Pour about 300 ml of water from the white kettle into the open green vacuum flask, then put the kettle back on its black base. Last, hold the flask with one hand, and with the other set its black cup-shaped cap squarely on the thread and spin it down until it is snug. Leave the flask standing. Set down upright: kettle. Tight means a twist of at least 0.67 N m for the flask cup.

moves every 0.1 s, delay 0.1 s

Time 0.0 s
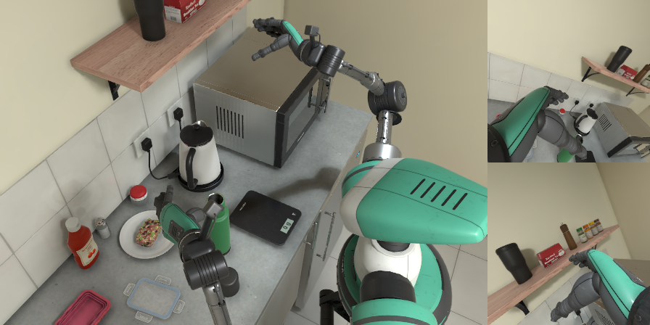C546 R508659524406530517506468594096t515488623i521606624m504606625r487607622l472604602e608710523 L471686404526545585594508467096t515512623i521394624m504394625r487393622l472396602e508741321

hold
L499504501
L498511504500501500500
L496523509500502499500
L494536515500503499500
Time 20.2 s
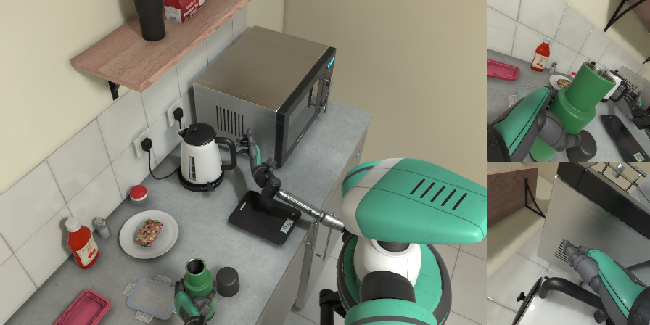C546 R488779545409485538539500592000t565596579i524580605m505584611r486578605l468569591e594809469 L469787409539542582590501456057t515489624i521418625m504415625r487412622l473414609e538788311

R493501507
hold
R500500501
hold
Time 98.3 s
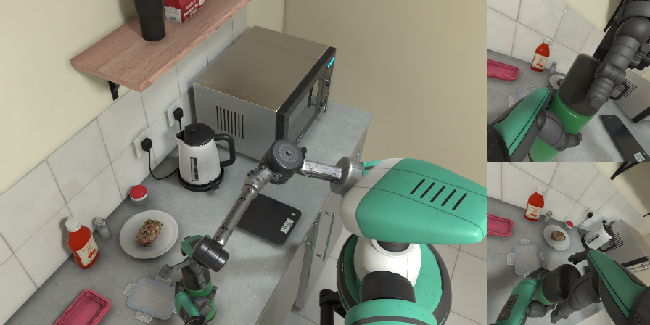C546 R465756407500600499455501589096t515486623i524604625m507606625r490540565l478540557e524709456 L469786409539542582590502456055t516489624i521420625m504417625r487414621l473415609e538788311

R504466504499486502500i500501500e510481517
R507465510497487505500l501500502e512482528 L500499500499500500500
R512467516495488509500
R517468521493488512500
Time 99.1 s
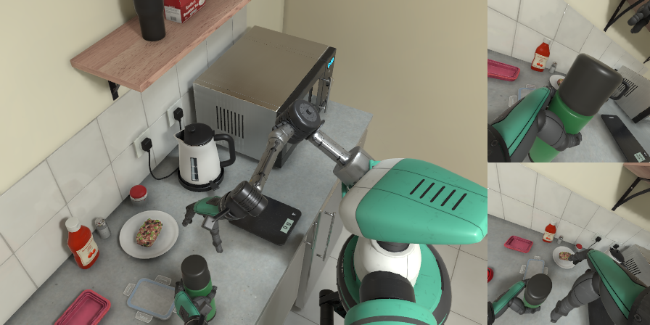C546 R473731417481597486427496568096t515487623i524605624m507606625r490540566l479539560e536697483 L469787409539542582590502456055t516489624i521421625m504417625r488414621l473415609e538788311

R517469522492489512500
R516472521493489511500
R512479516494492508500e517513529
R508486510496495506500
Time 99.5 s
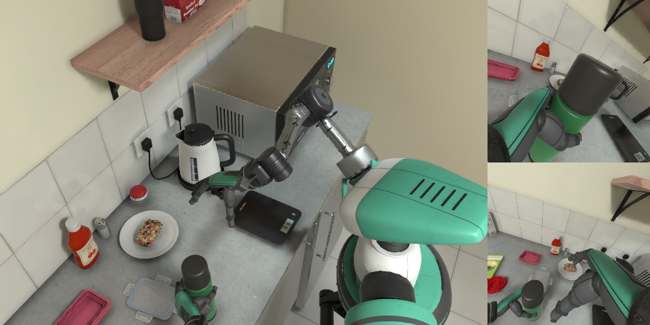C546 R479719424470592473419490558096t515487623i524606624m507606625r490540566l479539560e548699501 L469787409539542582590502456055t516489624i521421625m504417625r488414621l473415609e538788311

R503494504
hold
hold
R501499500 Lt502455488i499521497r500508500l500502500
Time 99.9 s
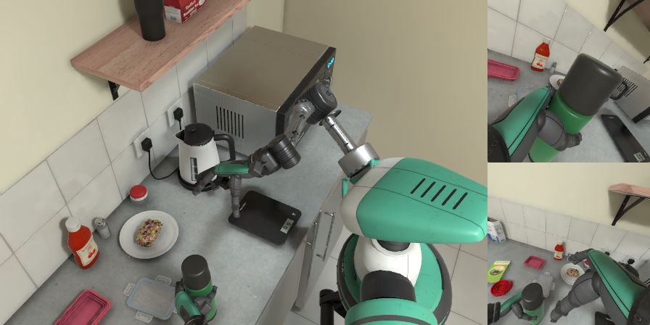C546 R481714428465588467416487553096t515487623i524606624m506606625r490540566l479539560e550701506 L469787409539542582590502456055t516489624i521421625m504417625r488414621l473415609e538787311

hold
L500497500
R500500500 L500494500
L500488500
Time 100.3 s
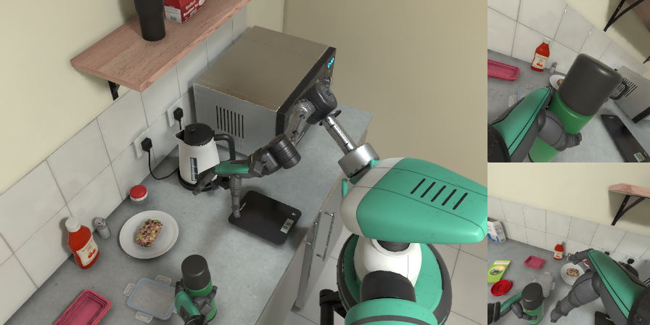C546 R481714428465588467416487553096t515487623i524606624m506606625r490540566l479539560e551701506 L469786409539542582590502456055t516489624i520420625m504417625r487414621l473415609e538787311

L501481501l500504501
L503480508501501501500
L505485519
L507490531500502500500l501503500
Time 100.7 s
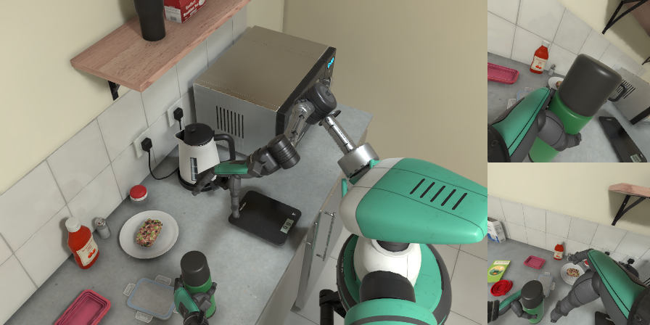C546 R481714428465588467416487553096t515487623i524606624m506606625r490540566l479539560e550701506 L469781410539542582590502456055t515489624i520420625m504417625r487414621l472415609e536786311

L508494539500502500500
L508496543500503501500
L508498544500503501500
L508498544500502500500
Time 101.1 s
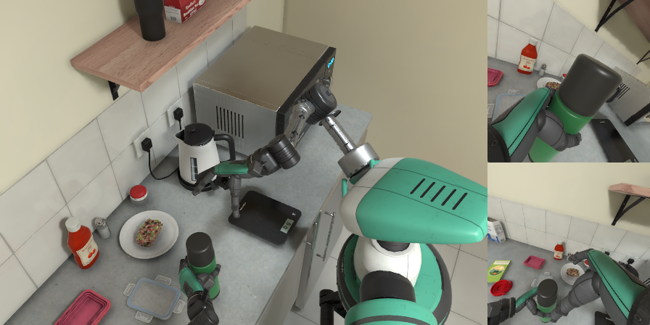C546 R481715428465588467416487553096t515487623i524606624m506606625r490540566l479539560e550701506 L472779425542542581588502453055t515489624i520420625m504417625r487414621l472415609e531787319

L509498544500502500500
L509498543499503500500
L509497543499503501500
L509497543500502501500
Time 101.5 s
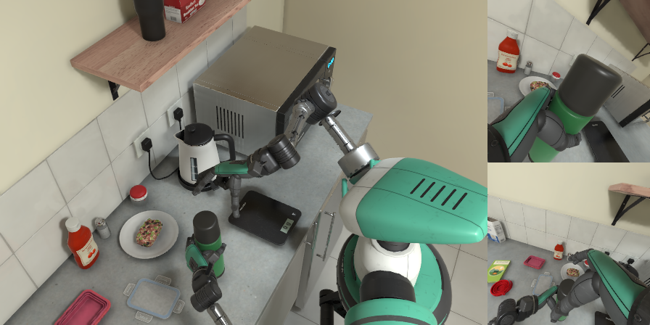C546 R481714428465588467416487553096t515487623i524606624m507606625r490540566l479539560e550701506 L475779443546542579586502449055t515489624i520420625m504417625r487414621l472415609e526788331

L509498544500502500500
L508500538500502500500
L506503528
L503507516
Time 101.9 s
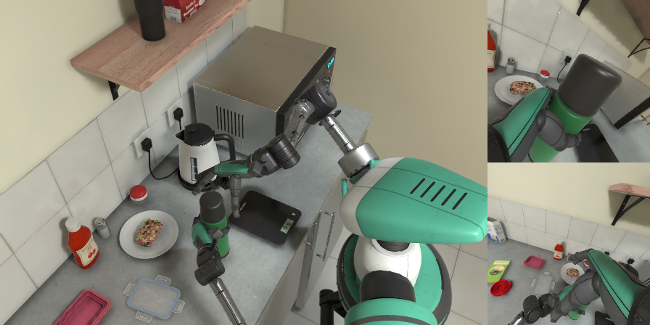C546 R481714428465588467417487554096t515487623i524606624m506606625r490540566l479539560e550701506 L479779460549541577584502446055t515489624i520420625m504417625r487414621l472415609e523786344

L501509506
L501511500
L501511499
L500509499
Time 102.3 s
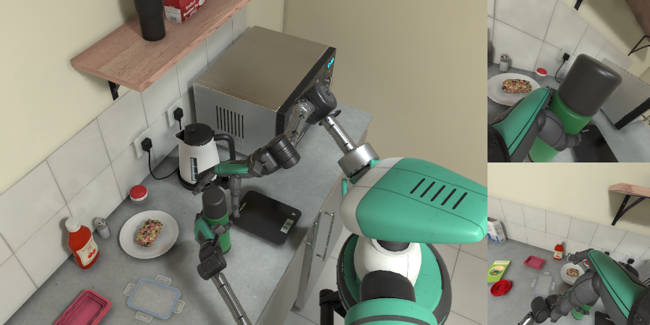C546 R481714428465588467416487553096t515487623i524606624m506606625r490540566l479539560e550701506 L479782465548541577584502446055t515489624i520420625m504417625r487414621l472415609e524787348

L500505499
L500502499499501501500
hold
Ll500504501
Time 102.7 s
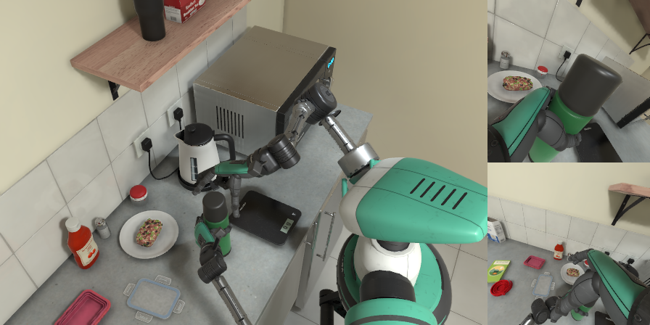C546 R481715428465588467416487553096t515487623i524606624m506606625r490540566l479539560e550701506 L479786465549542577584503446055t515489624i520420625m504417625r487414621l472415609e525788348

hold
hold
L501500500500500500500t501476497i500511499m501507499r500504500l500502500
Lt499500500i500501500m500501500r500500501l500500499
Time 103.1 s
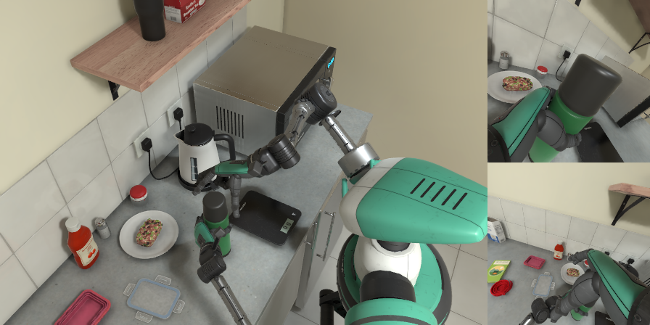C546 R481714428465588467416487553096t515487623i524606624m507606625r490540566l479539560e550701506 L479786464549542576584503445055t515489624i520420625m504417625r487414621l472415609e525788348

Lt500501500i500499500m500499500r500499500l500499500
Lt500501500i500498500m500498500r500498500
Lt501500500i500498500m500497500r500497499l500497500
Lt501501500i500497500m500497500r500497500l500497500
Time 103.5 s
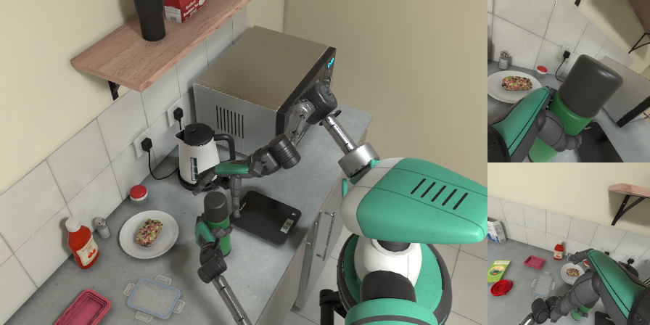C546 R481714428465588467416487553096t515487623i524606624m506606625r490540566l479539560e550701506 L480786465549542577584503445060t514493624i520419625m504416625r487413622l472414609e525788348

Lt501507500i500492500m500492500r500492500l501495500
Lt501513500i500487500m500487500r501488500l501493498
Lt500516499i501483500m500484500r501484500l500490496
Lt500514498i501485499m500487500r501489500l499488494
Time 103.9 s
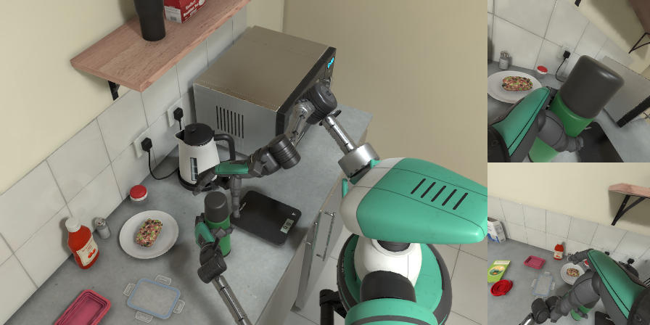C546 R481714428465588467416487553096t515487623i524606624m506606625r490540566l479539560e550701506 L479786464549542577584503445076t515500624i520410625m504407625r487404622l473408608e525788348

Lt500507499
Li500496499
Li500498500l500498499
hold
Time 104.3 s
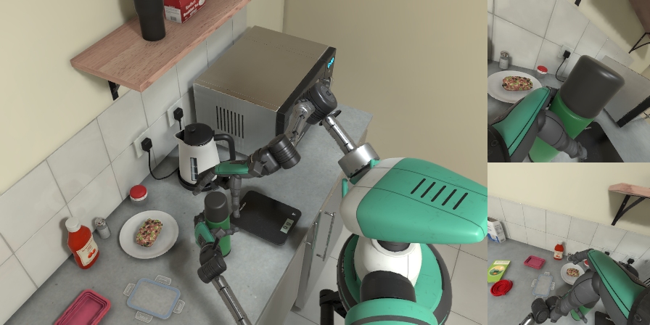C546 R481714428465588467416487553096t515487623i524606624m506606625r490540566l479539560e550701506 L479787464549542576584503445096t515513623i521395624m503394625r488393622l472396602e525788348

hold
hold
hold
hold
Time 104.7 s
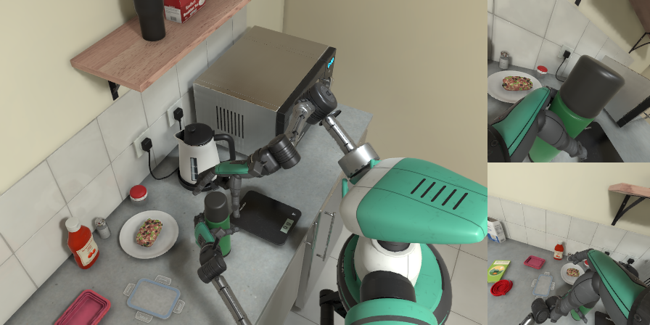C546 R481714428465588467416487553096t515487623i524606624m506606625r490540566l479539560e550701506 L479787464549542576584503445096t515513623i521394624m503394625r488393622l472395602e525788348

hold
hold
hold
hold
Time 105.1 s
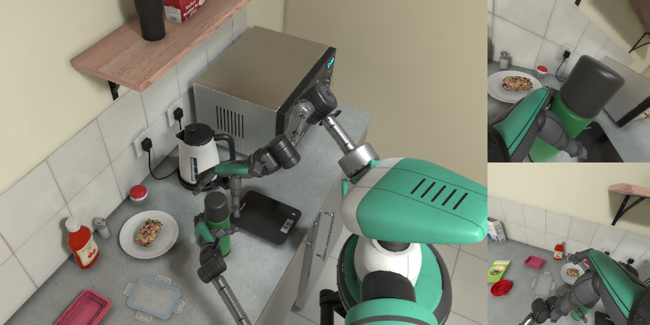C546 R481714428465588467416487553096t515487623i524606624m506606625r490540566l479539560e550701506 L479787464549542576584503445096t515513623i521394624m503394625r488393622l472395602e525788348

hold
hold
hold
hold
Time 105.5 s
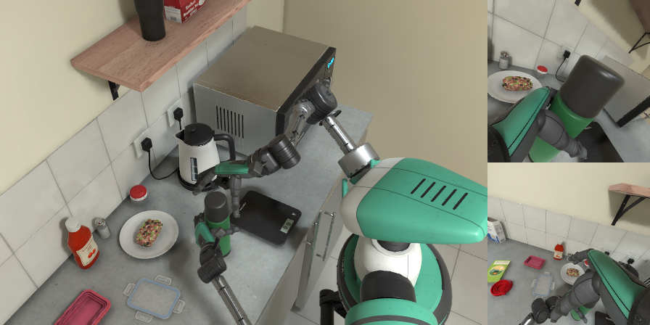C546 R481714428465588467416487553096t515487623i524606624m506606625r490540566l479539560e550701506 L479787464549542576584503445096t515513623i521394624m503394625r488393622l472395602e525788348

hold
hold
hold
hold
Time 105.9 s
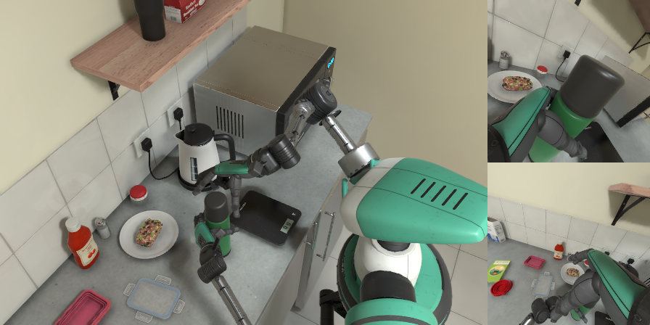C546 R481714428465588467416487553096t515487623i524606624m506606625r490540566l479539560e550701506 L479787464549542576584503445096t515513623i521394624m503394625r488393622l472395602e525788348

L498499497
L495498492
L490496484
L486493477
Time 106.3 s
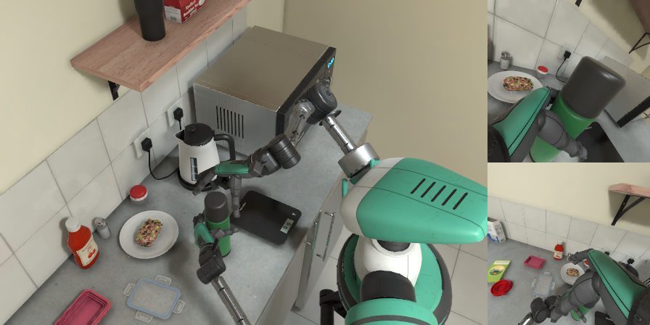C546 R481714428465588467416487553096t515487623i524606624m506606625r490540566l479539560e550701506 L479786463549542576584503445096t515513623i521394624m504394625r488393622l472395602e525788347

L482492472e495495483
L482491471e494494483
L481492471
L482491471
